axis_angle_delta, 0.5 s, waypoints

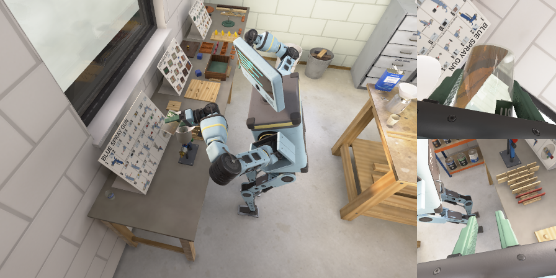R 262 -410 1165, 9 73 -67, 99 -11 1, 30. L 540 246 1261, 92 28 -27, 13 43 89, 74. Base. Camera 218 911 2079, 12 -59 -79, -98 -21 1

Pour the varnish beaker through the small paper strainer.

right position: 0.0 0.0 0.0
left position: 0.0 -0.1 0.1; rotation: 0.96 -0.26 0.01 1.8; gripper: 6.9
base: 0.0 0.0 0.0
